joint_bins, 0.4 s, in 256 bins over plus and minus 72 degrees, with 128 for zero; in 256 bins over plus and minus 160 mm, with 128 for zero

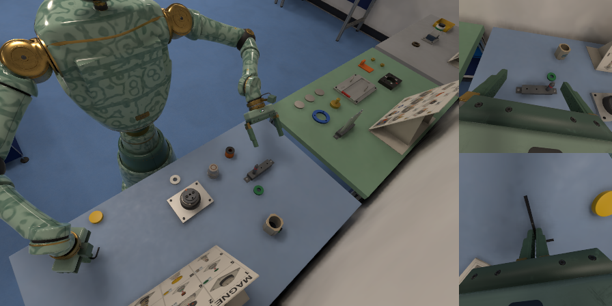R joints 51 50 -48 81 96 -107 3, 511 -390 33, 4 0 -100, -78 63 -3, 5. L joints 43 68 -50 117 44 -54 -115, 554 320 160, 82 -12 -57, -15 -99 0, 110. Torso joints 370. Base. Camera 846 -204 855, -38 42 -82, 63 77 10

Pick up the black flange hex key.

114 139 139 173 102 160 160 0 128 128 128 128 128 128 128 254 128 128 128 128
